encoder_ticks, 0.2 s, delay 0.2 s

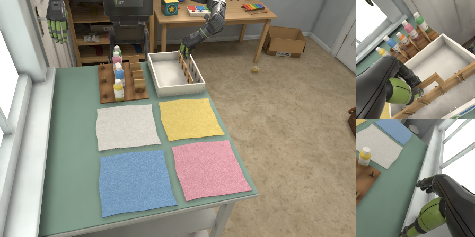R joints -16 147 9 108 119 -31 35, 500 -297 1062, 0 0 -100, 100 0 0, 96, tips 15 -12 123, 21 106 124, 4 106 125, -13 107 122, -28 104 102. L joints 85 54 -81 74 126 -82 -72, 500 265 934, -4 -8 -100, 2 100 -8, 0, tips 15 -39 125, 21 -54 127, 5 -54 125, -12 -53 121, -27 -48 109. Torso joints 360. Base. Camera 1691 -54 1682, -69 18 -70, 18 98 7
1865,3716,2155,3277,3400,1692,2447,96,15,-12,123,21,106,124,4,106,125,-13,107,122,-28,104,102,3013,2663,1125,2894,3481,1111,1228,0,15,-39,125,21,-54,127,5,-54,125,-12,-53,121,-27,-48,109,360,0,0,2048

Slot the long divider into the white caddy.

1864,3716,2155,3277,3400,1692,2447,96,15,-12,123,21,106,124,4,106,125,-13,107,122,-28,104,102,2996,2662,1124,2893,3477,1122,1217,0,17,-72,109,19,-30,116,4,-48,123,-12,-50,120,-27,-47,109,361,0,0,2048
